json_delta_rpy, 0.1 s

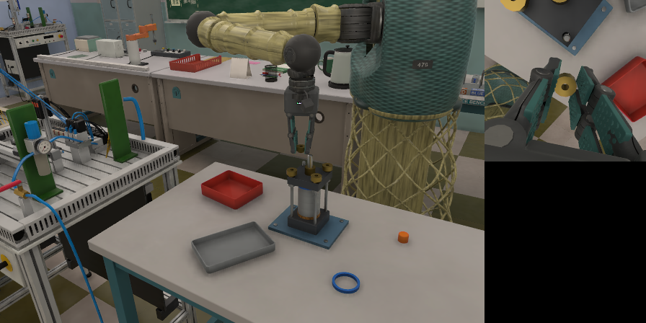R 625 -353 194, 0 0 -100, -4 -100 0, 22. Base. Camera 1600 -281 607, -88 -21 -43, -21 98 -5

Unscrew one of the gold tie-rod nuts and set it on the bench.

{"arm": {"position": {"x": -10.2, "y": -2.1, "z": -11.6}, "rotation": {"roll": 0.0, "pitch": 0.3, "yaw": -10.7}, "grip": 0.09}}
